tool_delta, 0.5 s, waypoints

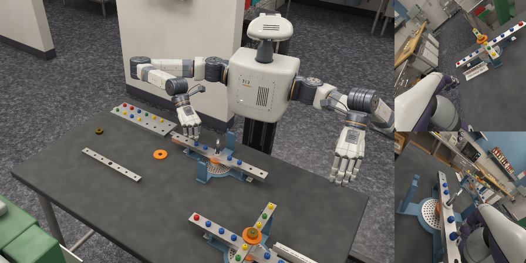R 7 888 1097, 9 97 -20, 44 -22 -87, 0, tips 21 44 81, 17 47 124, 6 44 74, -10 40 66, -22 38 60. L 445 758 800, 0 100 0, 41 0 91, 96, tips 15 12 123, 21 -106 124, 4 -106 125, -13 -107 122, -28 -104 102. Base. Camera 971, 1 61 79, 100 -2 0

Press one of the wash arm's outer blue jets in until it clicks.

R503509485506501500500t500500500i500501500m500500500r500500500l500500500 L502496501500500500500 B500500500
